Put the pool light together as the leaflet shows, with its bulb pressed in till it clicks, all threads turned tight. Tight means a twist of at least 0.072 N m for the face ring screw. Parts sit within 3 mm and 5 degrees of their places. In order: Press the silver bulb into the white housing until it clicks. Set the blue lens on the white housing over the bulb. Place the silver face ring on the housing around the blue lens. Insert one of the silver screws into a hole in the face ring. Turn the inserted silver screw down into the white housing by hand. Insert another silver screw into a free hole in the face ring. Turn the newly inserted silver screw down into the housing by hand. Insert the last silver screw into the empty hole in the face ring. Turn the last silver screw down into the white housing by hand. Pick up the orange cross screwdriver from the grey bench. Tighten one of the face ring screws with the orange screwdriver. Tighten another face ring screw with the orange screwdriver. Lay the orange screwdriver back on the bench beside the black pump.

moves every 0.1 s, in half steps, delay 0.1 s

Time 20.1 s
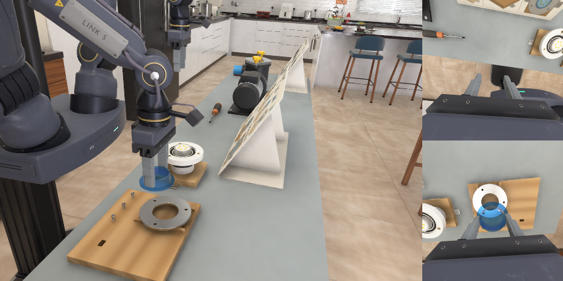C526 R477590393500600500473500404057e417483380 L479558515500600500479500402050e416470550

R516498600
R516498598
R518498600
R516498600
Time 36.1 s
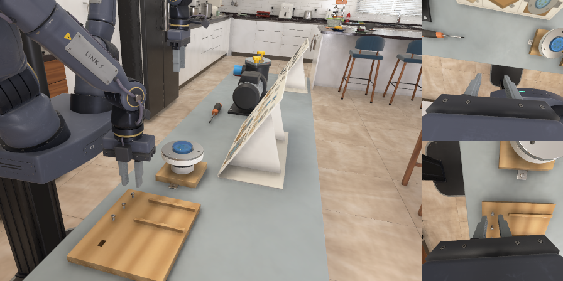C526 R459607411500600500599500485024e422492371 L479558515500600500479500402050e415470550

R498534498
R498530500
R498518500
hold
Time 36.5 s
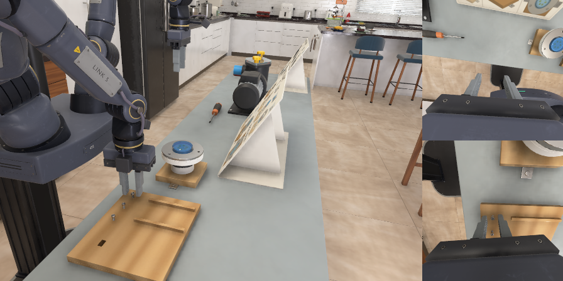C526 R459614410500600500599500485024e427496371 L479558515500600500479500402050e415470550

hold
hold
R498498502500500500476
hold
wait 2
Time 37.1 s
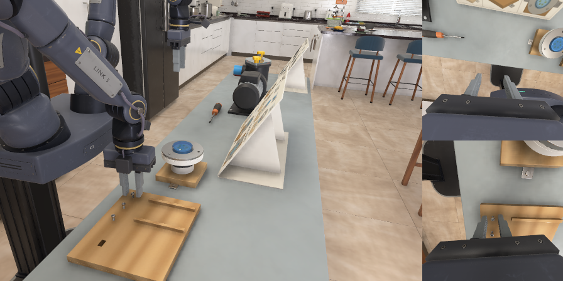C526 R459615410500600500599500485021e427496371 L479558515500600500479500402050e415470550

hold
hold
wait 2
R498482500500498500500
R500464504500492500500
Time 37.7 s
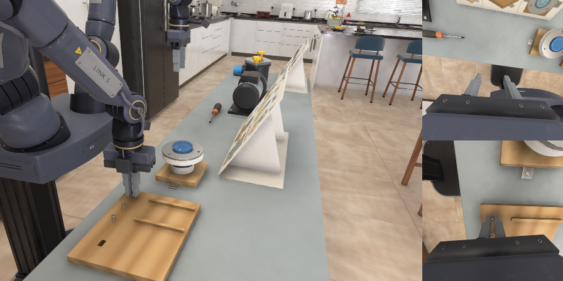C526 R459615410500600500599500485008e427496371 L479558515500600500479500402050e415470550

R506454514500474500500
R512448526500452500500
R520438538500428500500
R526426550500408500500e494496502
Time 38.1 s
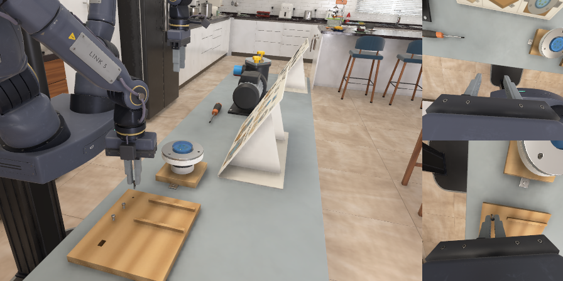C526 R460606413500600500600500504008e423492372 L479558515500600500479500402050e415470550

R528432558500402500500e510506500
R532440566500398500500e530516504
R538458574500398500500e554528510
R540474578500400500500e570538518
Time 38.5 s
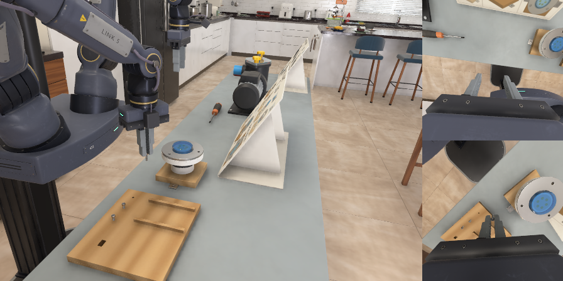C526 R466592423500600500579500562008e425493373 L479558515500600500479500402050e415470550

R544486586500400500500e584546528
R546494592502398498500
R544500590502400498500
R544502588500404500500
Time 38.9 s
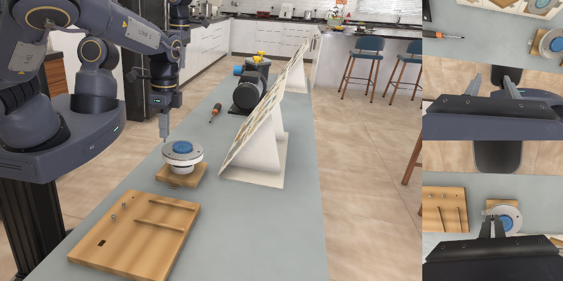C526 R477587443500600500506500600008e442502379 L479558515500600500479500402050e415470550

R532518564500428500500
R518532538500454498500
R506524516502476498500
hold
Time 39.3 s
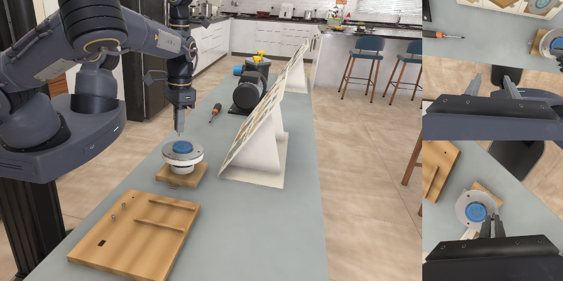C526 R484590457499600500456500590008e455511389 L479558515500600500479500402050e415470550

hold
hold
R500506498
R500514498
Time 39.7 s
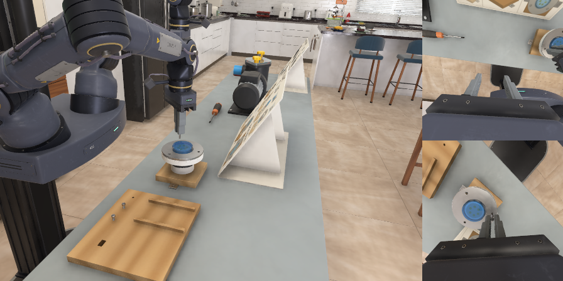C526 R484592458500600500450500586008e455512389 L479558515500600500479500402050e415470550

R500516498
R498512500
R498512500e506512500
R498510500e506512498
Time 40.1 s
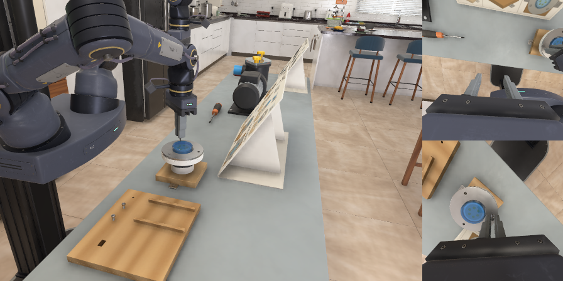C526 R485595458500600500450500587008e456513389 L479558515500600500479500402050e415470550

R498506498
hold
hold
hold
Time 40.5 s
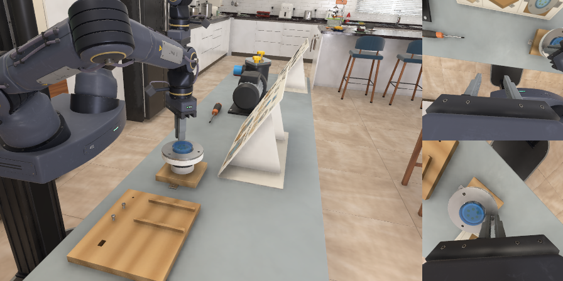C526 R485597458500600500450500587008e457515389 L479558515500600500479500402050e415470550

R498508500
R498516500
R498512500
hold
R500502498
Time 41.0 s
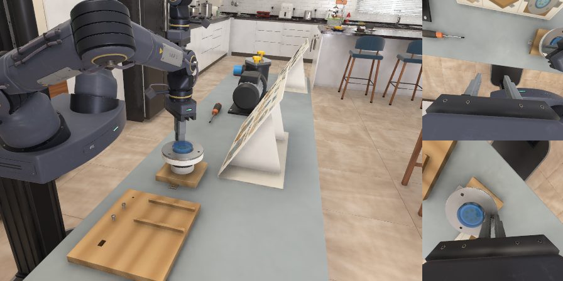C526 R484599458500600500450500587008e457516389 L479558515500600500479500402050e415470550

hold
R500502498500508500500
R500502498500548500500
R500502498500592498500e494482510
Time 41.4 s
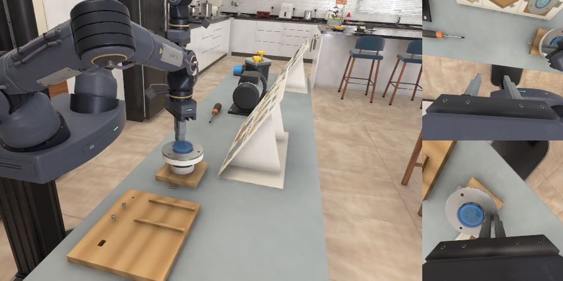C526 R484599458499600500452499587008e457516389 L479558515500600500479500402050e415470550

R500502498498614498500
R500502498498618500500
R500502498500618500500
R500502498500618500500e494476516
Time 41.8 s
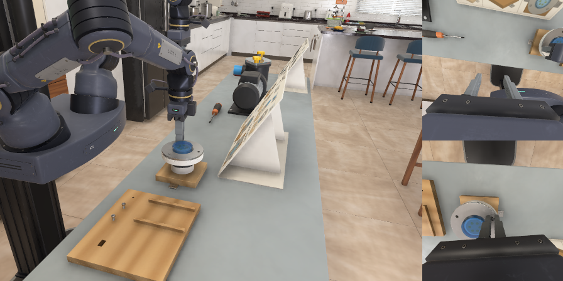C526 R484599458500600500524500597008e456510392 L479558515500600500479500402050e415470550

R500502498498616500500
R500502498500618500500
R500502498500620500500
R500502498498618500500e490476524
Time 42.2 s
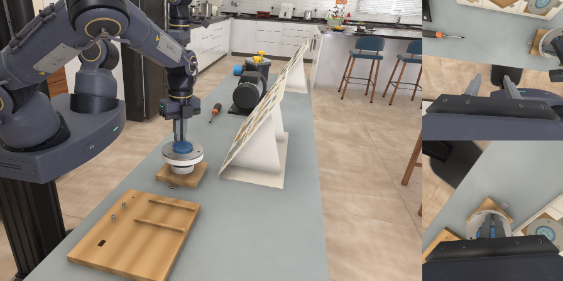C526 R484599458500600501589500545008e454504396 L479558515500600500479500402050e415470550

R500502498498620500500
R500502498500616500500
R500502498500618498500
R500502498498618498500e490476528
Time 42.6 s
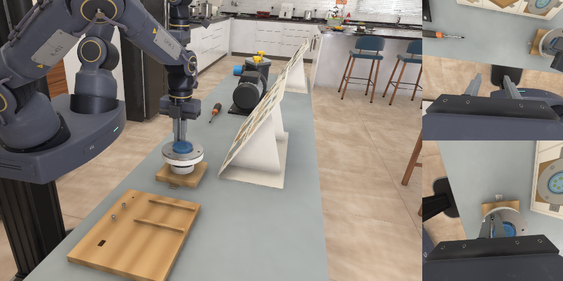C526 R484599458500600500592501461008e451499401 L479558515500600500479500402050e415471550

R500502498498618500500
R500502498500618500500
R500502498500616498500
R500502498500618498500
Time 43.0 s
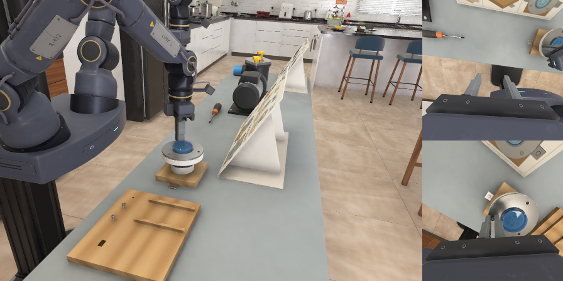C526 R484599458500600500530500405008e449493407 L479558515500600500479500402050e415470550

R500502498500616500500
R500502498500616500500e490484532
R500502498500618498500
R500502498498616498500
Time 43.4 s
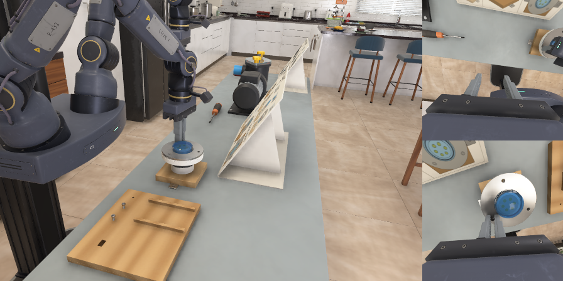C526 R484599458499600500446500416008e445489414 L479558515500600500479500402050e415470550

R500500498498616500500
R500500498500620500500
R500500498500620498500e486490536
R500500498500618498500
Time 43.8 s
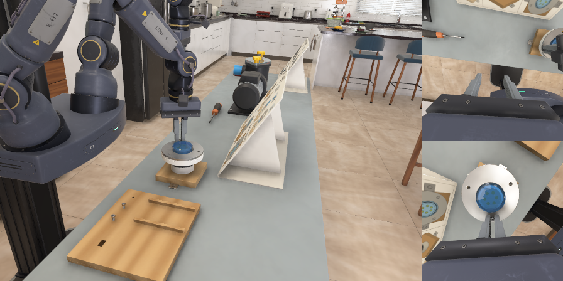C526 R484599458499600500401499486008e442485423 L479558515500600500479500402050e415470550

R500500498500616500500
R498502498498616500500e474490574
R498502498498618500500e463492608
R500502498498610498500e459502620
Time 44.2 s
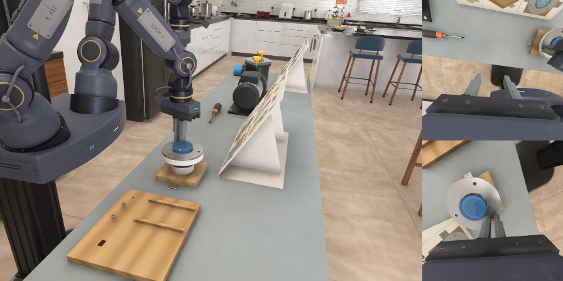C526 R484599458499600501425499566008e438483433 L479558515500600500479500402050e415470550

R500500498498568498500
hold
hold
hold
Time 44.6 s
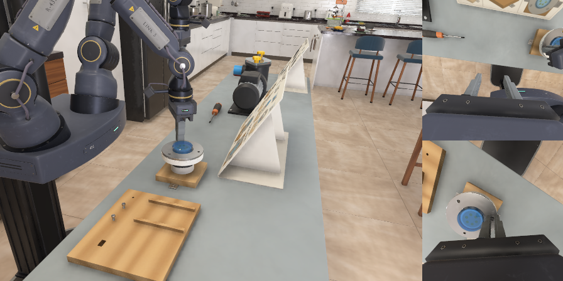C526 R484599458500600500469500595008e433483448 L479558515500600500479500402050e415470550

R500500498500502500510
R500500498500502500505
hold
hold
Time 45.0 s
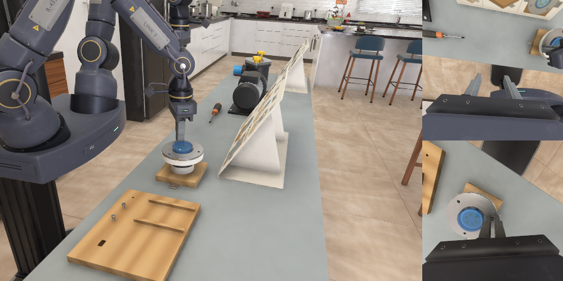C526 R485599458499600500469499595008e433483448 L479558515500600500479500402050e415470550

Re496500510
R496488500
R494478502500492498500e482492512
R496480502500452498500e484494512
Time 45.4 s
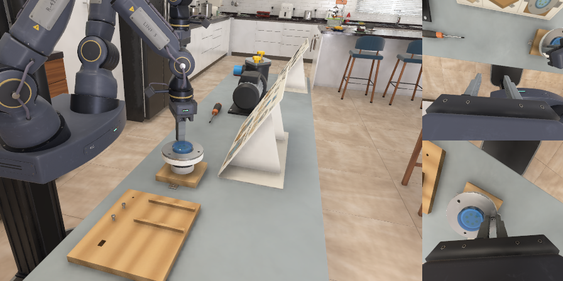C526 R485599458499600500469500595013e432483450 L479558515500600500479500402050e415470550

R498488500500408500500e498496490
R498494498500388500500e512494464
R498498498500386500500
R498498498500384500500
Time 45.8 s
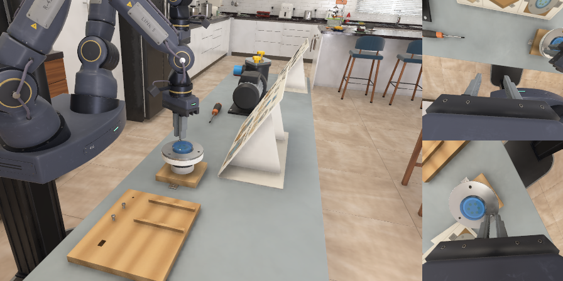C526 R484596459500600500423500564013e431481447 L479558515500600500479500402050e415470550

R498498500500386500500
R498498500500384500500
R498500498500386500500
R498498498500386500500
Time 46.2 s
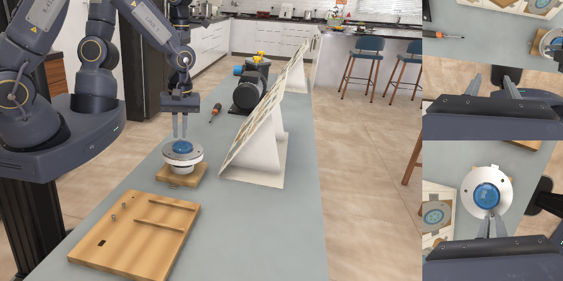C526 R484596459500600500402500482013e434481438 L479558515500600500479500402050e415470550

R498498498500384500500
R498500500500386500500
R498500500500384502500
R498498498500384502500
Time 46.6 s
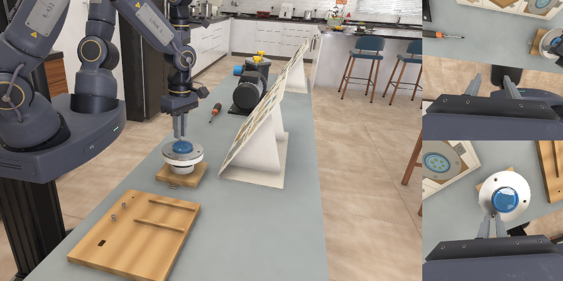C526 R485596459500600500449500414013e438482429 L479558515500600500479500402050e415470550

R498498498502382500500
R498500500502386500500
R498500500500386500500
R498498500500384500500e518520460
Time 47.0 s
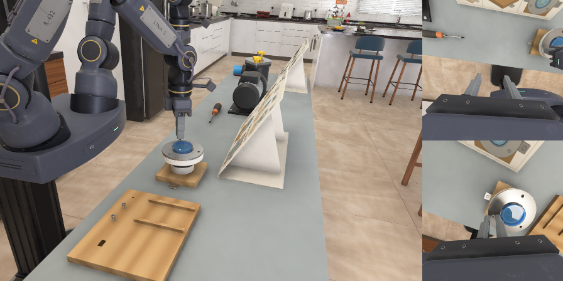C526 R484596458500600500533500405013e441484420 L479558515500600500479500402050e415470550

R498498498500386500500
R498500498500384500500
R498500500500384500500
R498500500500384500500
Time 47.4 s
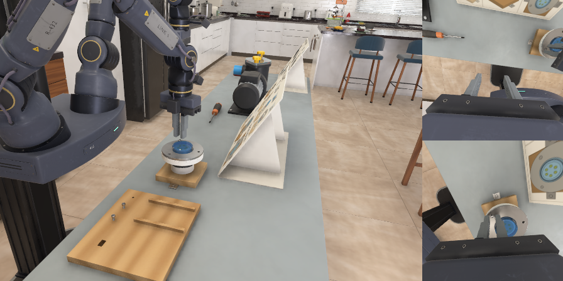C526 R485596458500600500593500463013e445488412 L479558515500600500479500402050e415470550

R498498500500386500500
R498498498500384500500
R498500500502384500500
R498500500502386500500
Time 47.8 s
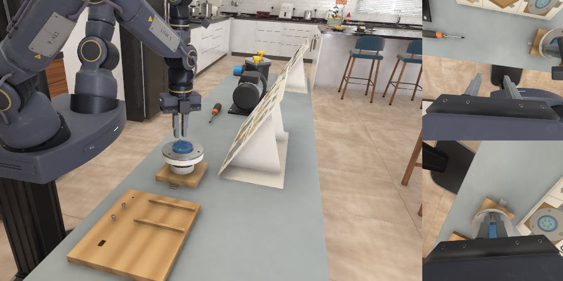C526 R485596458500600500588500548013e448493405 L479558515500600500479500402050e415470550

R498498498500386498500
R496498500500386498500
R496500500500384500500e516534472
R498504500500382500500
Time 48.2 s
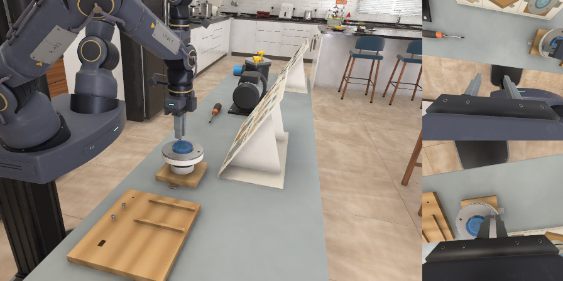C526 R484596458500600500522500598013e450498400 L479558515500600500479500402050e415470550

R500510498500394500500e520542472
R498518500500432500500e518536482
R498524500e514526494
R498516500
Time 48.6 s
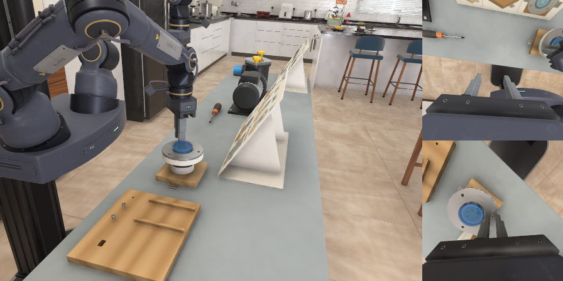C526 R485598458500600500451500587013e454506394 L479558515500600500479500402050e415470550

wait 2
R498502500500500500500
hold
R498500500
R498496500500500500487
hold
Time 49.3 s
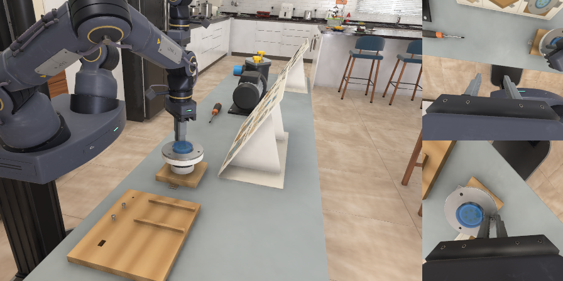C526 R485600458500600500450500586013e455508394 L479558515500600500479500402050e415470550

hold
hold
hold
R496498500
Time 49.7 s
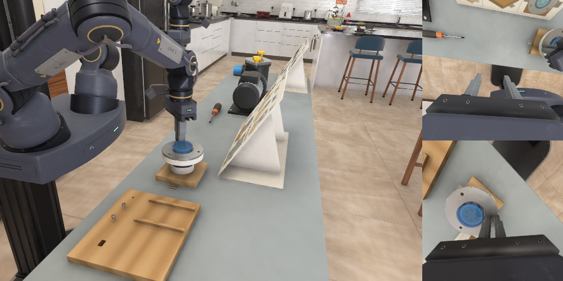C526 R485599458500600500450500586008e455507394 L479558515500600500479500402050e415470550

R496498500500508500500
R496498500500548500500
R496498500500592500500
R496498500500612500500
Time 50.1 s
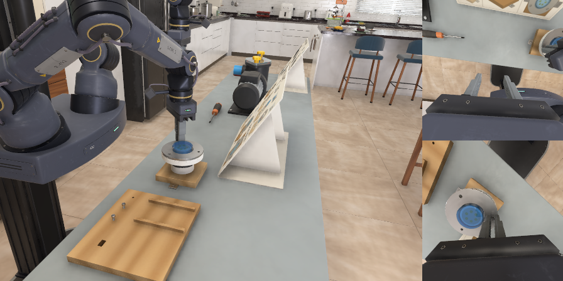C526 R485599458500600500463500593008e454506395 L479558515500600500479500402050e415470550

R496498502500618500500
R496498502502616500500
R496498502502616500500
R496498502500614500500e490478524
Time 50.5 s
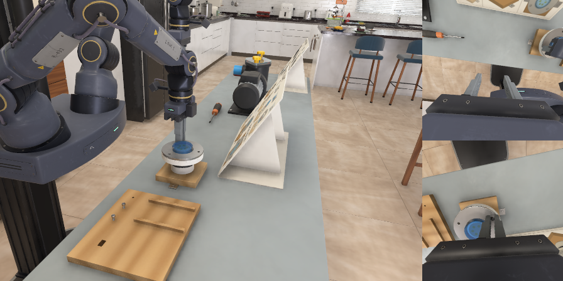C526 R485599458500600500546500589008e452500400 L479558515500600500479500402050e415470550

R496498502500616500500
R496498502500616500500
R498498504500618500500
R498498504502616500500
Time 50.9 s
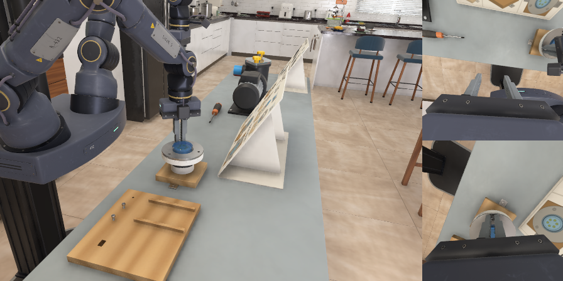C526 R485599458500600499597500523008e449494406 L479558515500600500479500402050e415470550

R498498504502616500500
R498498504502618500500
R498498504500618500500
R500498502500616500500
